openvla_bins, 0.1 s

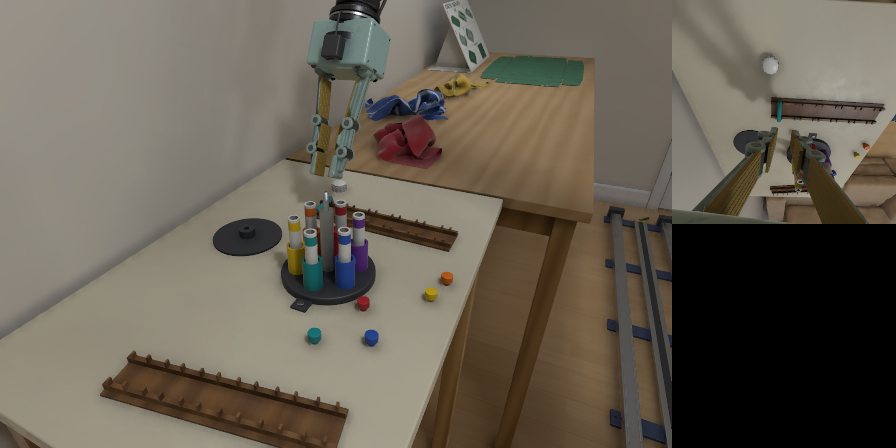R -14 -108 790, -18 98 7, 85 19 -49, 26. Camera 407, -2 -86 -50

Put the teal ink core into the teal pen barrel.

130 128 138 117 121 135 38
